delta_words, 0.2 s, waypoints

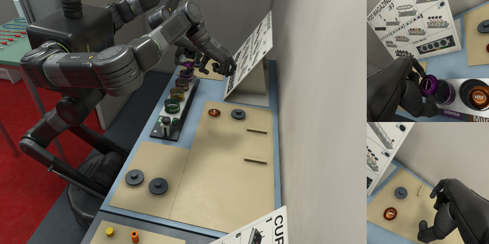R 114 459 786, 0 100 0, 97 0 -25, 35, tips 15 12 111, 15 81 112, 6 44 74, -10 40 66, -21 39 60. L 18 536 1006, 1 100 0, -96 1 -28, 26, tips 17 -19 107, 17 -75 107, 7 -45 63, -10 -43 56, -22 -42 51. Base. Camera 660, 0 65 76, 100 0 0

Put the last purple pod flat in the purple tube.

R right 0 close 1t500500500i500500500m500500500r500500499l499501499 L left 8 down 23 near 9 tipaway 0 close 15t501494499i501506498m500500500r500500500l501500501 B500500500
